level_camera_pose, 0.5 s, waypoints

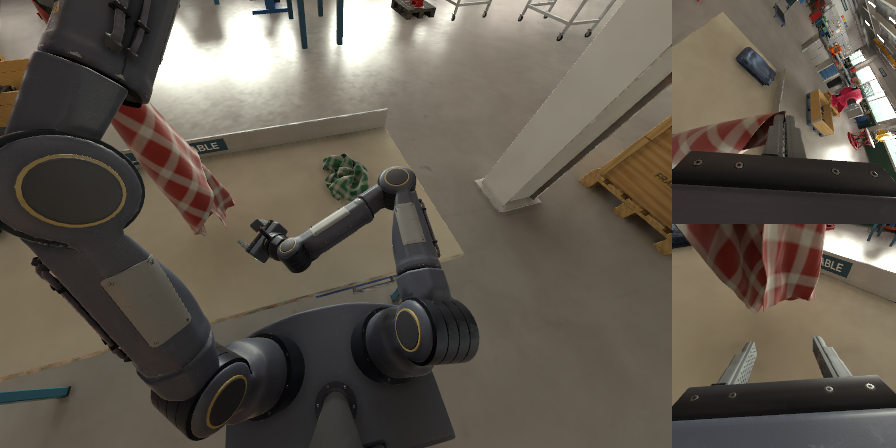R -263 598 350, -73 42 53, 52 -16 84, 70. L -377 85 413, -93 36 5, -24 -72 65, 2. Base. Head -12 57. Camera 1570, 0 84 54, 100 0 0
R434649337427542553552484584070 L406521353407536505476428565002 B500500500 E500500

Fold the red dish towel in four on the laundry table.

R428643333425523562563498577070 L406521353407536505476428565000
